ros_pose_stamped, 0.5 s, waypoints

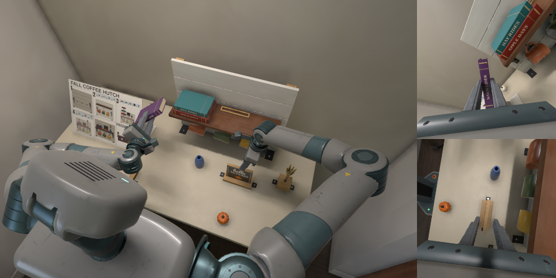R 587 -142 179, 0 21 -98, 100 0 0, 40. L 585 290 316, 93 27 -24, -3 -60 -80, 23. Base. Camera 13 -217 1200, 52 22 -83, 36 -93 -2
right_pose: {position: {x: 0.5865, y: -0.1423, z: 0.1790}, orientation: {x: -0.702, y: -0.704, z: -0.074, w: 0.076}}
right_gripper: {position: 0.0402}
left_pose: {position: {x: 0.5847, y: 0.2902, z: 0.3157}, orientation: {x: -0.743, y: 0.261, z: -0.501, w: 0.360}}
left_gripper: {position: 0.0234}
base: {forward: 0.0000, left: 0.0000, turn_left: 0.000}

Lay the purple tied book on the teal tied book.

right_pose: {position: {x: 0.5864, y: -0.1424, z: 0.1794}, orientation: {x: -0.702, y: -0.704, z: -0.074, w: 0.076}}
left_pose: {position: {x: 0.6159, y: 0.1935, z: 0.3661}, orientation: {x: -0.549, y: 0.442, z: -0.511, w: 0.491}}
left_gripper: {position: 0.0000}
